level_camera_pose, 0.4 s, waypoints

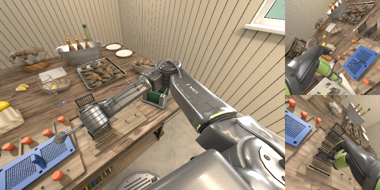R -212 451 241, 0 100 2, -61 -2 79, 16, tips 15 32 124, 23 63 125, 6 62 125, -10 40 66, -22 40 59. L -513 223 48, 0 100 1, 42 1 -91, 96, tips 15 12 123, 21 -106 124, 4 -106 125, -13 -107 122, -28 -104 102. Base. Camera 546, 0 71 71, 100 0 0
R447613310500600502439498579016t500500500i500500500m500500500r500500500l500500500 L372556262500600501542501409096t500500500i500500500m500500500r500500500l500500500 B500500500

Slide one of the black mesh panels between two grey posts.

R447615310500600503438498579006t500504500i500496500m500492500l501500500 L372556262500600500542500409096
